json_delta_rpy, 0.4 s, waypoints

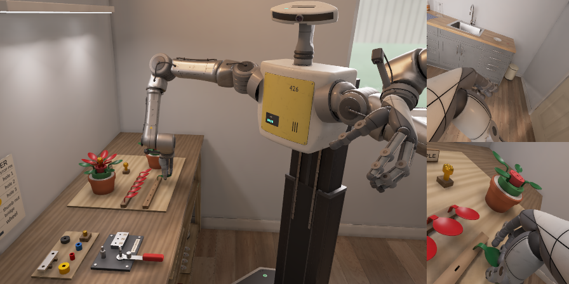R 315 -530 61, 2 2 -100, -52 -85 -2, 22, tips 14 25 135, 25 77 135, 6 48 125, -11 70 132. L 457 451 547, 68 -37 -63, -37 -92 13, 104, tips 9 10 133, 25 -112 135, 6 -113 135, -11 -113 131. Base. Camera 986 729 785, -56 -74 -37, -80 60 2

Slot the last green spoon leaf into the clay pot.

{"right": {"position": {"x": -0.3, "y": 0.6, "z": -3.4}, "grip": 0.20, "thumb": {"thumb_x": -0.1, "thumb_y": 1.6, "thumb_z": 0.0}, "index": {"index_x": 0.0, "index_y": -1.0, "index_z": 0.0}, "middle": {"middle_x": 0.3, "middle_y": -0.3, "middle_z": -0.2}, "ring": {"ring_x": 0.0, "ring_y": -1.0, "ring_z": 0.0}}, "left": {"position": {"x": -0.3, "y": -0.1, "z": 0.1}, "rotation": {"roll": 0.0, "pitch": -0.1, "yaw": 0.0}}, "base": {"forward": -0.1, "left": 0.1, "turn_left": 0.0}}
